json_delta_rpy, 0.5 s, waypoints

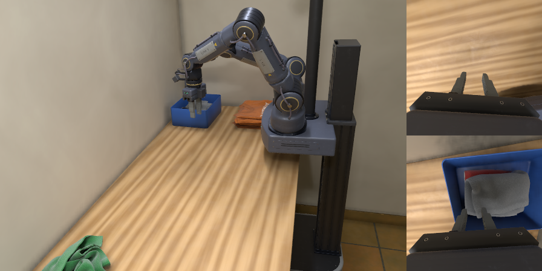R 590 -274 151, 0 0 -100, -10 -100 0, 33. L 444 199 252, 0 0 -100, -34 -94 0, 37. Base. Camera 41 1597 809, 24 -88 -41, -97 -24 -5

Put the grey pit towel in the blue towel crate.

{"right": {"position": {"x": -29.4, "y": -5.2, "z": -37.7}, "rotation": {"roll": 0.1, "pitch": 0.0, "yaw": -2.6}, "grip": 0.34}, "left": {"rotation": {"roll": 0.1, "pitch": 0.0, "yaw": 0.0}}}
